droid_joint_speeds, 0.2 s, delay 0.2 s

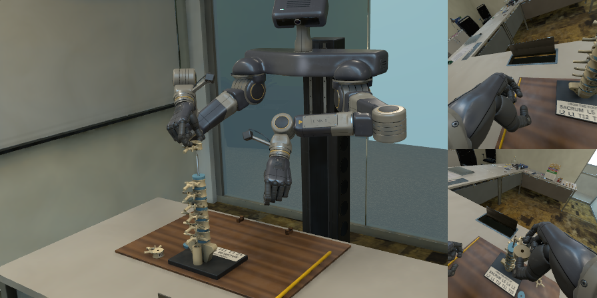R joints 16 71 -37 82 50 -88 38, 597 -32 359, -2 43 -90, 98 17 6, 21, tips 17 22 107, 17 70 108, 6 45 62, -10 42 56, -22 42 51. L joints 42 85 -95 108 45 -84 110, 525 157 192, 14 -19 -97, -81 -58 0, 10, tips 17 -28 105, 18 -62 106, 6 -44 73, -10 -40 66, -21 -39 59. Torso joints 557. Base. Camera 1765 1023 780, -75 -61 -27, -62 78 -6

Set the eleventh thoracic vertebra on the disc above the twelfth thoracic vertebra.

[-0.19, 0.08, -0.06, -0.23, -0.21, 0.12, 0.21, 0.94, 0.000, 0.000, 0.000, 0.000, 0.000, 0.000, 0.000, 0.000, 0.000, 0.000, 0.000, 0.000, 0.000, 0.000, 0.000, 0.07, -0.29, -0.26, 0.10, -0.14, -0.50, 0.59, 0.89, -0.002, 0.007, 0.004, -0.004, -0.015, 0.003, -0.001, 0.001, 0.007, 0.000, 0.000, 0.000, -0.001, 0.002, 0.005, 0.004, 0.000, 0.000, 0.00]
